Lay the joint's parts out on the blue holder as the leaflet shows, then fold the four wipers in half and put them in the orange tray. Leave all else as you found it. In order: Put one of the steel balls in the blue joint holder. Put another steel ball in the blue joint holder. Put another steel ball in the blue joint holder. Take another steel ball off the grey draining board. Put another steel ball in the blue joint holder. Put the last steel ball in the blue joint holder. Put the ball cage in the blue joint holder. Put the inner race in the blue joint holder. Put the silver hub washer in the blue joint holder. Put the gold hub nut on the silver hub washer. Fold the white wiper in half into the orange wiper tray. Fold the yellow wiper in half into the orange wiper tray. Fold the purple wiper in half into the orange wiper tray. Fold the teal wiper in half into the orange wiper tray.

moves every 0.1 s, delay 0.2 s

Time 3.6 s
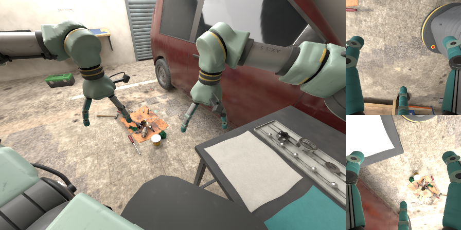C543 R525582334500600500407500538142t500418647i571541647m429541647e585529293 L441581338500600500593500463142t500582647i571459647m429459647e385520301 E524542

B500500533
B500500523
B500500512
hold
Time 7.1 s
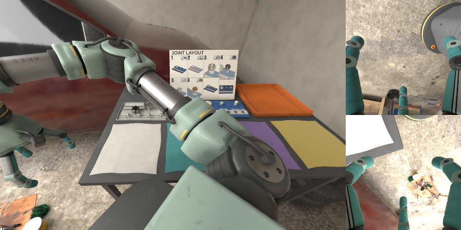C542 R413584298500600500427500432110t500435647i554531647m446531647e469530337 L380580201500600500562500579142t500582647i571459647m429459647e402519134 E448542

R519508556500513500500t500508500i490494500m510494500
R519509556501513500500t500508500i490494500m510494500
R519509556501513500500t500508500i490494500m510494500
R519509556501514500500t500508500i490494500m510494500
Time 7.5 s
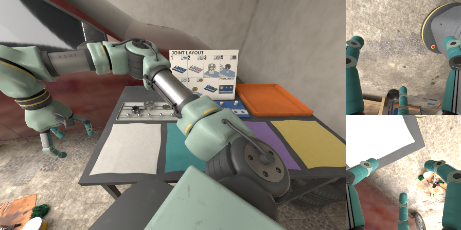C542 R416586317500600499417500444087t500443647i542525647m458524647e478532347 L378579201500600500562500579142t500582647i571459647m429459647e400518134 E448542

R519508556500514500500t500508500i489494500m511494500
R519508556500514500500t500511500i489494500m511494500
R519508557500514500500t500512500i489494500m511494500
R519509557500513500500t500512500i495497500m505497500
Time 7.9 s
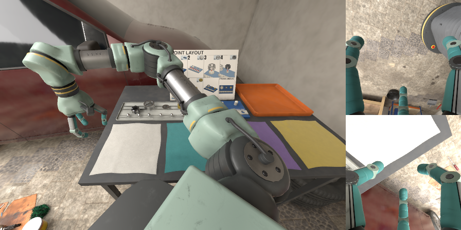C542 R422590335500600500409500458062t500453647i530518647m470518647e489535354 L378579200500600500562500579142t500582647i571459647m429459647e400519133 E448542

R519509556501513500500t500512500i495497500m505497500
R519509556501513501500t500513500i496498500m504498500
R519509556501514500500t500503499i495497498m505497498
R519509556500514500500t500510496i484491493m516491493
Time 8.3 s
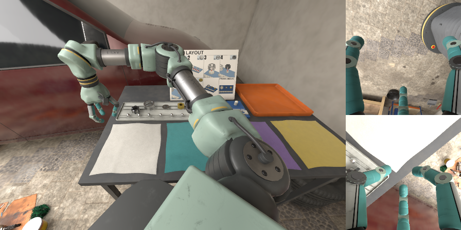C542 R428593354500600500404500472040t500469647i522513647m478513647e497537359 L378579200500600500562500579142t500582647i571459647m429459647e400519133 E448542

R519511554500514500500t500502499i498499499m502499499
R516516546500512500500t500510497i491495496m509495496
R514523537501510500500t500498502i507504503m493504503
R510525525501507500500t500499501i501501501m499501501
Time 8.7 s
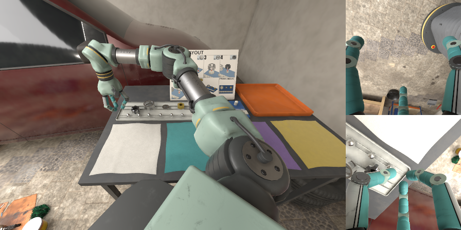C542 R434597373500600499401500488020t500477645i513508644m487508644e503540361 L378579200500600500562500579142t500582647i571459647m429459647e400519133 E448542

R507522517501505500500t500498502i507504503m493504503
R504514509t500500501
hold
Ri502501501m498501501
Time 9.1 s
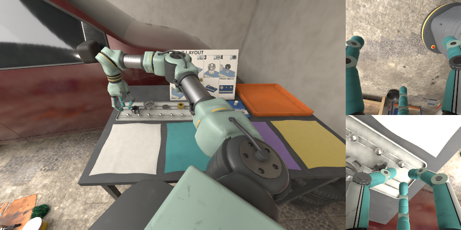C542 R437605381500600500400500496026t500477646i517510645m483510645e505545362 L378579200500600500562500579142t500582647i571459647m429459647e400519133 E448542

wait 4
R501498499
hold
hold
R503504498500503501500t500502500i497498499m503498499
R504510497500506501500t500505498i493496497m507496497
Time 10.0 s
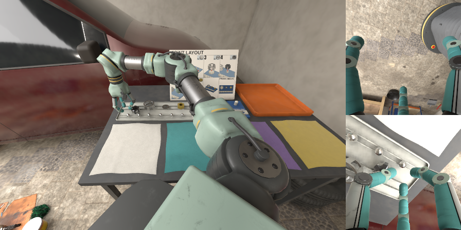C542 R437606382500600500400500497030t500477646i520512647m480512647e505546362 L378579200500600500562500579142t500582647i571459647m429459647e400519133 E448542

R504517496500509501500t500501499i498499499m502499499
R503520496500509500500t500500501i501501501m499501501
R502520497
R502517499500503500500t500499501
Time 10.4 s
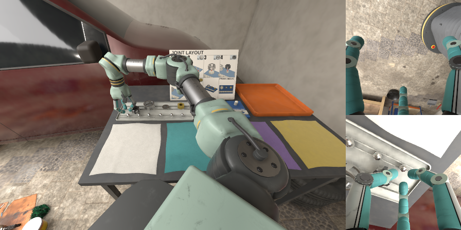C542 R437609381500600500400500503022t500480645i516509645m484509645e506548363 L378579200500600500562500579142t500582647i571459647m429459647e400519133 E448542

R502513499
R502509500i501500500m499500500
R501505500
hold
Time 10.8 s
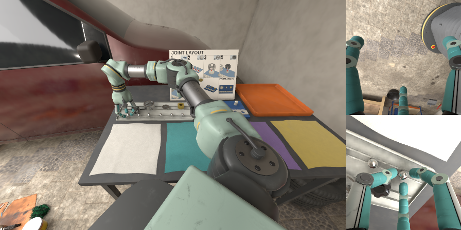C542 R438615381500600500400500507026t500478647i518511647m482511647e506552363 L378579200500600500562500579142t500582647i571459647m429459647e400519133 E448542

hold
hold
Rt500505500i496497500m504497500
hold
Rt500505500i496498500m504498500
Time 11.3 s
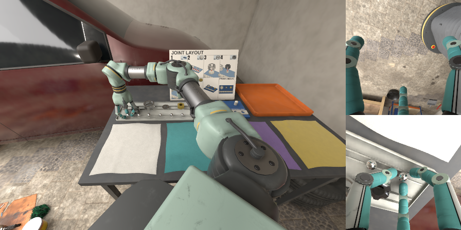C542 R438616381500600500400500507027t500478647i519511647m481511647e506553363 L378579200500600500562500579142t500582647i571459647m429459647e400519133 E448542

Rt500505500i495498500m505498500
Rt500505500i495498500m505498500
Rt500505500i495497500m505497500
Rt500502499i497498498m503498498
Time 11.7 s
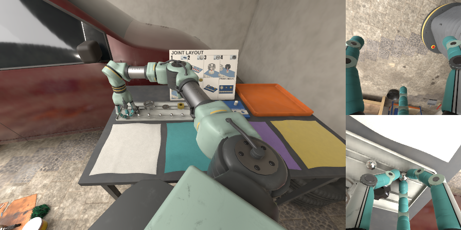C542 R438616381500600500400500507017t500484647i514508647m486508647e506553363 L378579200500600500562500579142t500582647i571459647m429459647e400519133 E448542

Rt500505497i493495495m507496495
Rt500508495i489493493m511494493
Rt500509495i488493493
Ri489494494
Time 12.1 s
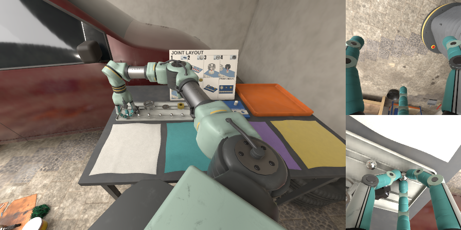C542 R438616381500600500400500507014t500485647i513508647m487507647e506553363 L378579200500600500562500579142t500582647i571459647m429459647e400519133 E448542

Rt500508496
Rm510494494
hold
hold
R501492499
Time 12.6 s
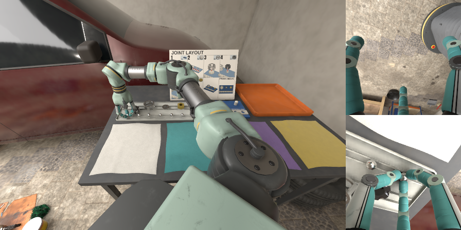C542 R438616381500600500400500507012t500486646i513507646m488507646e506553363 L378579200500600500562500579142t500582647i571459647m429459647e400518133 E448542

R502484499
R505474500
R510470500
R524474501
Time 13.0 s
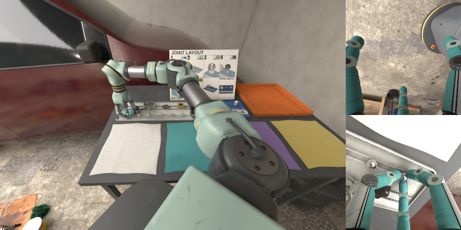C542 R438615381500600500400500507012t500486646i513507646m488507646e507552363 L378579200500600500562500579142t500582647i571459647m429459647e400519133 E448542

R539482502500499500500
R551490503
R557494503499498500500
R558496503
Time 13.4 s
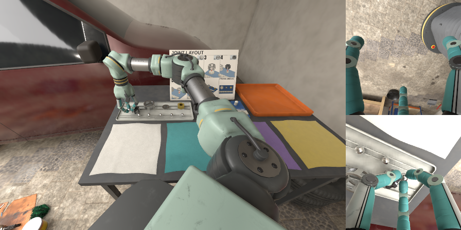C542 R444607381500600500400500507012t500486646i513507646m488507646e513547365 L378580200500600500562500579142t500582647i571459647m429459647e400519133 E448542

R558496502499498500500
R558495502
R558495502500498499500
R558496502
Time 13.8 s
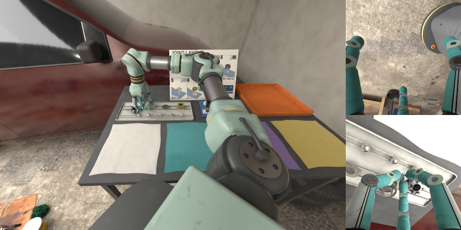C543 R463609385499600500400499506012t500486646i513507646m488507646e532551368 L378584203500600500562500579142t500582647i571459647m429459647e400523136 E448542

R558496503
R558496503500499500500
R558497503500498500500
R558498502
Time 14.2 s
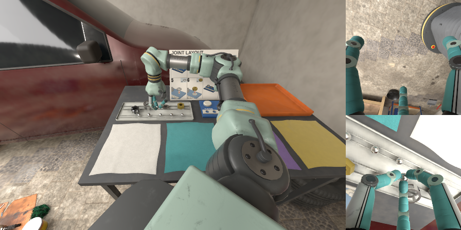C543 R483608386500600500400500504012t500486646i513507646m488507646e550552366 L378584203500600500562500579142t500582647i571459647m429459647e400523136 E448542

R557499503500498500500
R557500502
R557500503500498500500
R558501503
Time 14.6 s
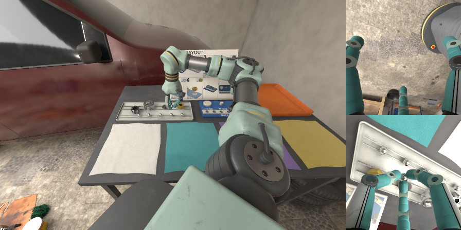C543 R502608387500600500400500502012t500486646i513507646m488507646e567554361 L378583203500600500562500579142t500582647i571459647m429459647e400523136 E448542

R558501503500498499500
R557501502
R555500502
R551500502500499500500
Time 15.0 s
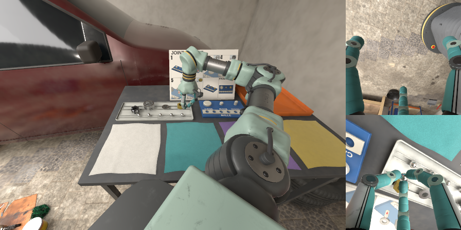C543 R521609388499600500400499500012t500486646i513507646m488507646e581558353 L378583203500600500562500579142t500582647i571459647m429459647e400523136 E448542

R547500502500499500500e524510478
R541501501e519510482
R535503501500499499500
R525506501
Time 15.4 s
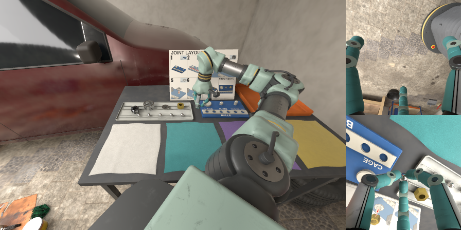C543 R538609389499600500400499498012t500486646i513507646m488507646e592561345 L378583203500600500562500579142t500582647i571459647m429459647e399523136 E448542

R516509500
R508510500
R504509499
R502506499
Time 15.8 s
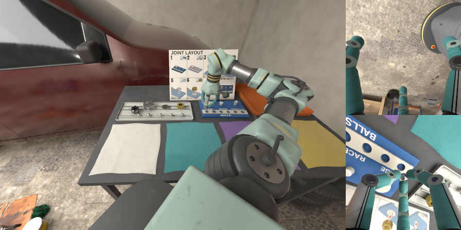C543 R547611390500600500400500498012t500486646i513507646m488507646e596563340 L378583204500600500562500579142t500582647i571459647m429459647e399523137 E448542

hold
Ri488494493m509494495
hold
hold
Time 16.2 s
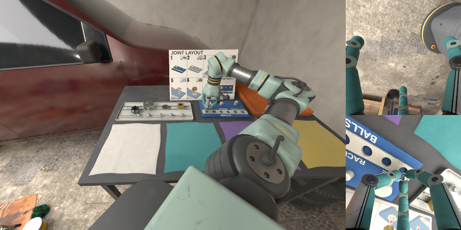C543 R548614390500600500400500498012t500486646i513507646m488507646e596564340 L378584204500600500562500579142t500582647i571459647m429459647e399523137 E448542

hold
hold
R500498499
Ri490493494
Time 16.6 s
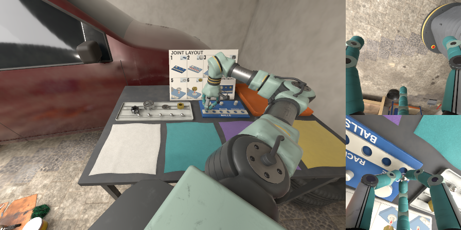C543 R548614390500600500400500498012t500486646i512507646m487507646e597564340 L378584204500600500562500579142t500582647i571459647m429459647e399523137 E448542

hold
hold
R500503499
R500507499500499501500
R501509500
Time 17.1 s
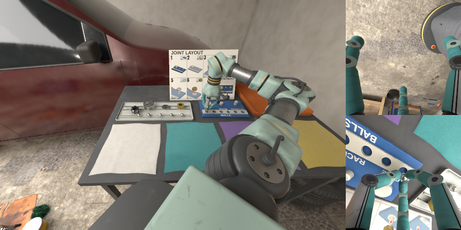C543 R548614390500600500400500498012t500486646i512507646m487507646e596564340 L378584204500600500562500579142t500582647i571459647m429459647e399523137 E448542

R501508500
hold
R500502499501500500500
hold
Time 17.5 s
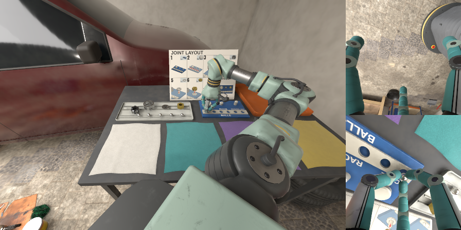C543 R548616390500600500400500497012t500486646i512507646m487507646e597564339 L378584204500600500562500579142t500582647i571459647m429459647e399523137 E448542

hold
hold
Rt500506497i492495496m508496496
Rt500502499i497498499m503499499
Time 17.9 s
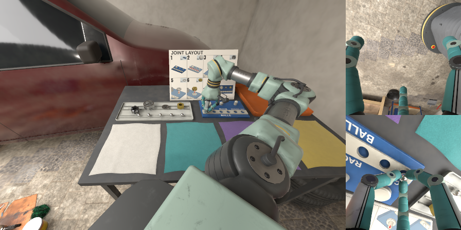C543 R548618390500600500400500497012t500486646i512507646m487507646e597564339 L378584204500600500562500579142t500582647i571459647m429459647e399523137 E448542

Rt500499500i501500500m499500500
Rt500498500i502501500m498501500
Rt500497500i503502500m497502500
Rt500496500i504502500m496502500
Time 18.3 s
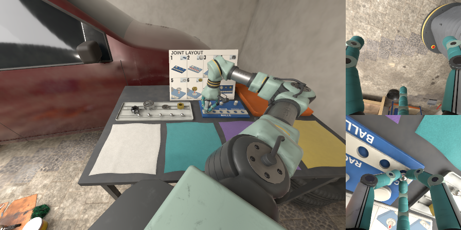C543 R548618390500600500400500497015t500485646i513508646m486507646e597564339 L378584204500600500562500579142t500582647i571459647m429459647e399523137 E448542

Rt500494500i505503500m495503500
Rt500494500i505503500m495503500
Rt500495501i505503501m496503501
Rt500496501
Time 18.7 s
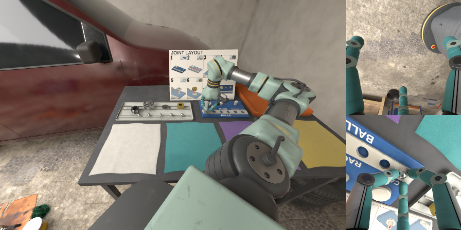C543 R548618390500600500400500497023t500480646i517510646m483509646e597564339 L378584204500600500562500579142t500582647i571459647m429459647e399523137 E448542

Ri501501500m500501500
Rt500503499i495497498m506497498
Rt500507497i491495496m510494495
Rt500509497i489494496m511494495
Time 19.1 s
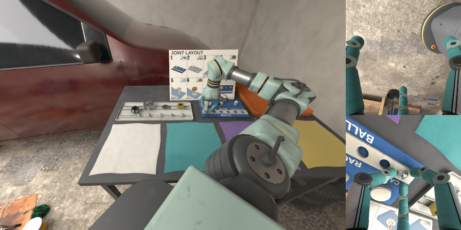C543 R548618390500600500400500497030t500477646i520511646m480512647e597564339 L378584204500600500562500579142t500582647i571459647m429459647e399523137 E448542

hold
Rt500495503i506503504m493504504
Rt500493503i510505504
Rt500493503i511505504
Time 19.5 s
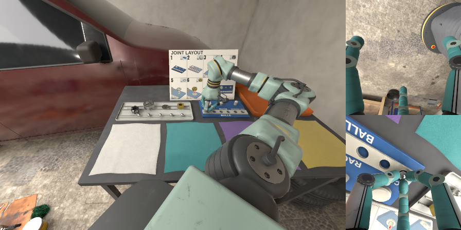C543 R548618390500600500400500497010t500485644i510507643m490506642e597564339 L378584204500600500562500579142t500582647i571459647m429459647e399523137 E448542

Ri504502501
Ri502501501
R501495499
R501488499
R498479499
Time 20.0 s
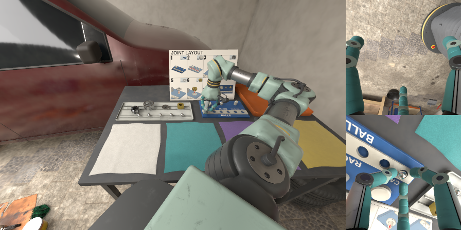C543 R548617390500600500400500497027t500479647i519511647m482511647e597564339 L378584204500600500562500579142t500582647i571459647m429459647e399523137 E448542

R494472499500498500500t500501500i499500500
R482474498500494500500
R466482497500489500500t500501499
R452491496500484500500
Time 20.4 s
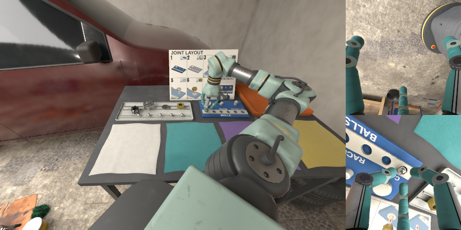C543 R548614390500600500400500497029t500477647i520511647m482511647e596563340 L378583204500600500562500579142t500582647i571459647m429459647e399523136 E448542

R445496495500482500500
R442498494500481500500
R442498495500481500500
R442498494500481500500
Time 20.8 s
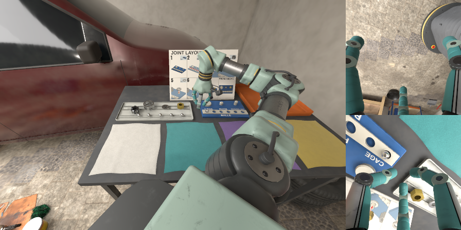C543 R534608389500600500402500481027t500478646i519511647m482511647e589560347 L378584204500600500562500579142t500582647i571459647m429459647e399523137 E448542

R442498495500481500500
R442498495500481501500
R441498495500481501500e454488522
R442498495500481501500
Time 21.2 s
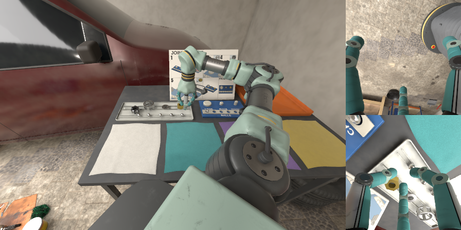C543 R517608388500600500407500463027t500478646i519511647m482511647e577557356 L378584203500600500562500579142t500582647i571459647m429459647e399523136 E448542

R442498495500481500500
R442498495500481500500
R442499495500481500500
R442499495500481501500
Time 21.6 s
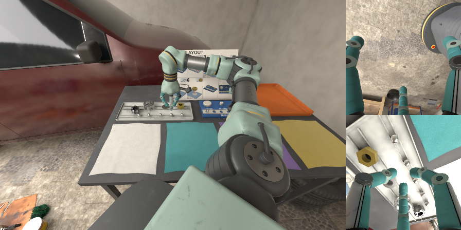C543 R495608387500600500419500441027t500478646i519511647m482511647e562553363 L378583203500600500562500579142t500582647i571459647m429459647e400523136 E448542

R442499495500481501500
R443498495501481501500
R444498495501481500500
R448501495501483500500
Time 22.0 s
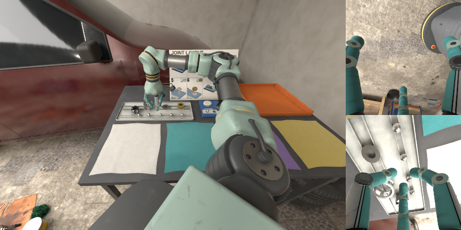C543 R476608385500600499434500425027t500478646i519511647m482511647e544550367 L378583203500600500562500579142t500582647i571459647m429459647e400523136 E448542

R456505496500485500500
R468512497500489501500
R483519499
R493524499
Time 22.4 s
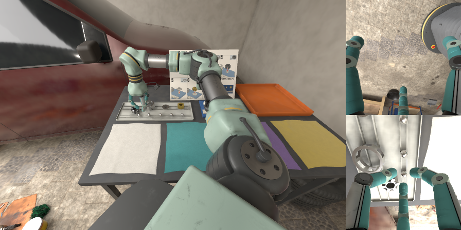C542 R457604381501600500451500413027t500478646i519511647m482511647e526545366 L378579200500600500562500579142t500582647i571459647m429459647e400518133 E448542

R499524500
R501521500
R501515500
R501510500
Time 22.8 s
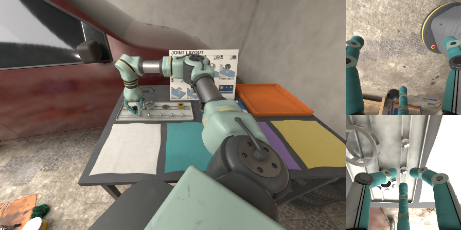C542 R452610381500600500456500410027t500478646i519511647m482511647e521549366 L378579200500600500562500579142t500582647i571459647m429459647e400519133 E448542

hold
hold
R501499499
hold
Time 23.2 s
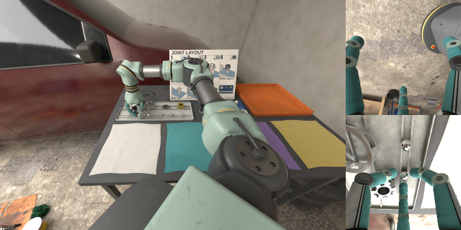C542 R452616381500600500456500410027t500478646i519511647m482511647e521551366 L378579200500600500562500579142t500582647i571459647m429459647e400518133 E448542

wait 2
Rt500504500i495497499m504497499
Rm505497499
Rt500504500i495497500m505497500
Rt500504500i496497500m504498500
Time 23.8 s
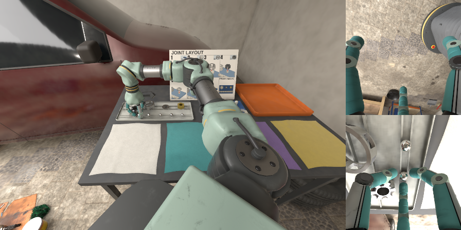C542 R452616381500600500456500410023t500480646i517510647m483510646e521552366 L378579200500600500562500579142t500582647i571459647m429459647e400518133 E448542

Rt500504500i500499500m504498500
Rt500504500i501500499m504498500
Rt500500501m502499500
Rt500502499i493496498m503498498
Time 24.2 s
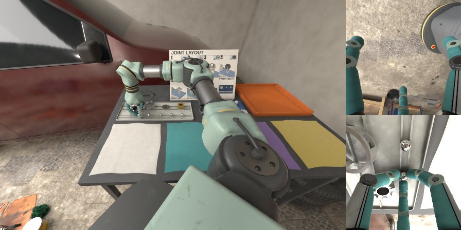C542 R452616381500600500456500410015t500484647i514508647m488507647e521551366 L378579200500600500562500579142t500582647i571459647m429459647e400518133 E448542

Rt500506497i489494496m507495496
hold
Rm507496496
Ri492495496m507497496
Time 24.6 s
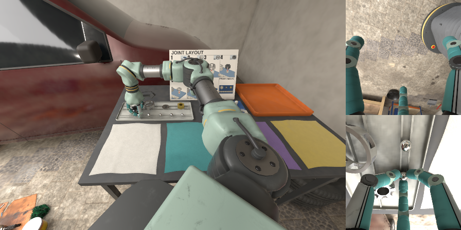C542 R452616381500600500456500410013t500485647i513508647m488507646e521551366 L378579200500600500562500579142t500582647i571459647m429459647e400518133 E448542

hold
hold
hold
hold
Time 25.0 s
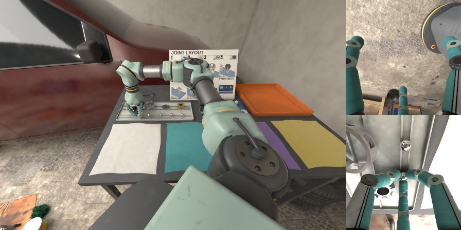C542 R452616381500600500456500410012t500485646i513508647m489506646e521552366 L378579200500600500562500579142t500582647i571459647m429459647e400518133 E448542

R501499500
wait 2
R502492500
R502483500
R502471500
R506465499500501500500
R519469500500505500500
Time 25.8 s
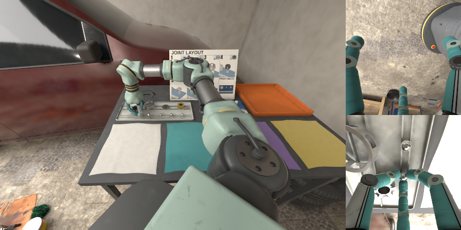C542 R453614381500600500456500410012t500485646i513508647m489506646e522551366 L378579200500600500562500579142t500582647i571459647m429459647e400518133 E448542

R535479501500510500500
R549490502500515500500
R556496503500517500500
R559498503500517499500
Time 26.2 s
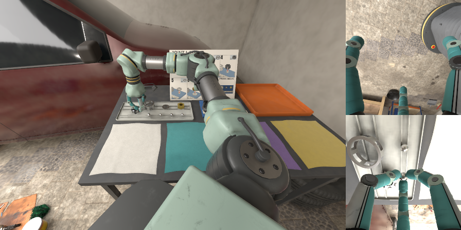C542 R457605382500600500452500412012t500485646i513508647m489506646e527546366 L378579200500600500562500579142t500582647i571459647m429459647e400518133 E448542

R559498503500517499500
R559498503500517500500
R559499503500517500500
R559499503500517500500
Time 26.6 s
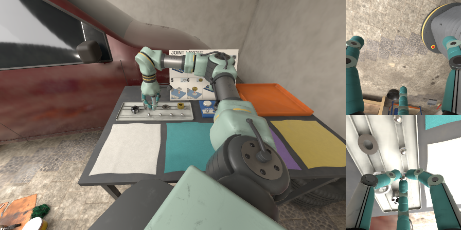C543 R477608385500600500436500423012t500485646i513508647m489506646e545551367 L378583203500600500562500579142t500582647i571459647m429459647e400523136 E448542

R559499503500517500500t500506497i493494496
R559499502499518500500
R559499502499517500500
R559498502500517499500
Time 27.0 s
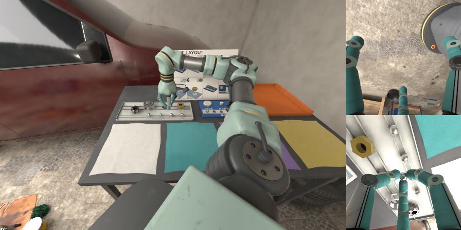C543 R494608386500600501423500436012t500485646i513508647m489506646e563554362 L378583203500600500562500579142t500582647i571459647m429459647e400523136 E448542

R559498503500517499500
R559498503500517499500
R559499502500517500500
R559499502500517500500
